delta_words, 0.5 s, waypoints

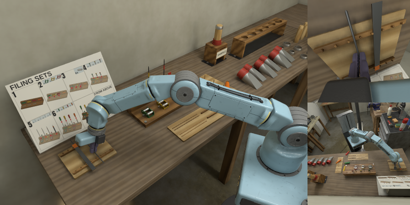R -252 792 670, -24 95 -20, -72 -31 -62, 3. Camera 819, -1 63 77, 100 1 0

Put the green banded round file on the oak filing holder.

R right 7 up 29 away 13 tipaway 3 tipleft 2 close 3
